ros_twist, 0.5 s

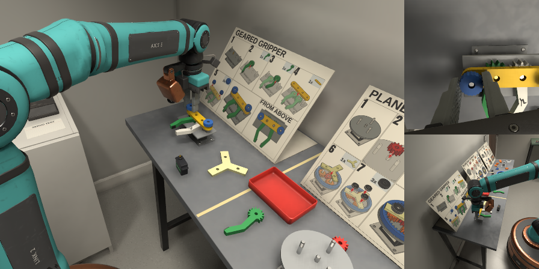R 624 178 87, 0 -1 -100, 5 -100 1, 28. Camera 123 -422 568, 54 58 -61, 75 -66 3

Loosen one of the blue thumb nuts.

twist: {linear: {x: 0.002, y: 0.001, z: 0.002}, angular: {x: 0.01, y: 0.00, z: -0.31}}
gripper: {position: 0.040}
